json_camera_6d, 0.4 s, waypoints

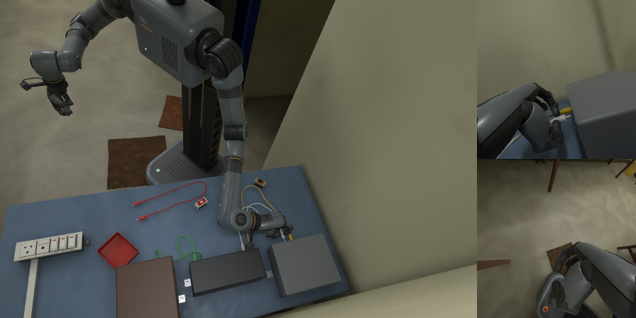R -645 -165 1046, 26 81 52, -68 -23 70, 6, tips 17 30 108, 25 62 109, 6 44 75, -13 40 67. L 168 282 1047, 43 62 66, -85 52 7, 0, tips 17 -33 108, 25 -55 110, 6 -45 63, -14 -43 56. Base. Camera 1049, 15 -53 -83
{"right": {"position": [-0.645, -0.165, 1.046], "rotation": [-0.687, 0.537, -0.490, -0.677, -0.228, 0.699], "gripper": 0.006, "thumb": [0.017, 0.030, 0.108], "index": [0.025, 0.062, 0.109], "middle": [0.006, 0.044, 0.075], "ring": [-0.013, 0.040, 0.067]}, "left": {"position": [0.168, 0.282, 1.047], "rotation": [0.293, 0.591, -0.752, -0.853, 0.516, 0.074], "gripper": 0.000, "thumb": [0.017, -0.033, 0.108], "index": [0.025, -0.055, 0.110], "middle": [0.006, -0.045, 0.063], "ring": [-0.014, -0.043, 0.056]}, "base": [0.000, 0.000, 0.000]}

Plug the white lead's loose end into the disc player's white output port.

{"right": {"position": [-0.645, -0.165, 1.047], "rotation": [-0.687, 0.537, -0.490, -0.677, -0.228, 0.699], "gripper": 0.006, "thumb": [0.017, 0.030, 0.108], "index": [0.025, 0.062, 0.109], "middle": [0.006, 0.043, 0.075], "ring": [-0.013, 0.040, 0.066]}, "left": {"position": [0.169, 0.286, 1.045], "rotation": [0.293, 0.591, -0.752, -0.853, 0.516, 0.074], "gripper": 0.000, "thumb": [0.019, -0.041, 0.105], "index": [0.024, -0.047, 0.104], "middle": [0.006, -0.045, 0.064], "ring": [-0.013, -0.043, 0.056]}, "base": [0.000, 0.000, 0.000]}
